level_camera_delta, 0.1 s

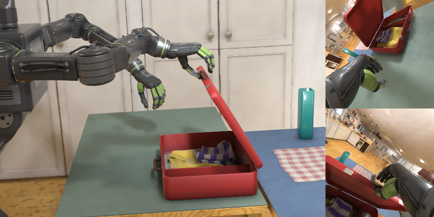R 112 336 1563, 54 84 3, 84 -54 3, 23, tips 15 27 124, 21 66 125, 4 65 125, -13 67 122, -27 69 109. L -72 527 1890, 8 100 0, -77 6 63, 30, tips 15 -24 124, 21 -69 125, 4 -70 125, -12 -70 122, -28 -72 109. Base. Camera 672, -1 28 96, 100 5 0

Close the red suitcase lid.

R487506500500500499499t500500500i500500500m500499500r500500499l500501499 L500500500500500500501t500500500i500499500m500500500r500500500l501500500 B500500500
